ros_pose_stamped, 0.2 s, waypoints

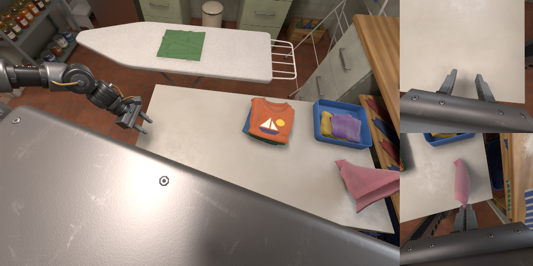R 405 -519 1056, 0 0 -100, 16 -99 0, 3. L 348 353 889, 7 -50 -87, -99 -15 0, 43. Base. Camera 108 22 1530, 41 16 -90, 36 -93 0
right_pose: {position: {x: 0.4051, y: -0.5192, z: 1.0565}, orientation: {x: 0.997, y: 0.082, z: 0.001, w: 0.001}}
right_gripper: {position: 0.0026}
left_pose: {position: {x: 0.3482, y: 0.3534, z: 0.8895}, orientation: {x: 0.733, y: -0.629, z: 0.196, w: 0.170}}
left_gripper: {position: 0.0434}
base: {forward: 0.0000, left: 0.0000, turn_left: 0.000}

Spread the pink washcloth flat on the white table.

right_pose: {position: {x: 0.4102, y: -0.4840, z: 1.0915}, orientation: {x: 0.997, y: 0.082, z: -0.001, w: 0.000}}
right_gripper: {position: 0.0000}
left_pose: {position: {x: 0.3480, y: 0.3537, z: 0.8890}, orientation: {x: 0.733, y: -0.629, z: 0.196, w: 0.171}}
base: {forward: -0.0001, left: 0.0000, turn_left: 0.000}
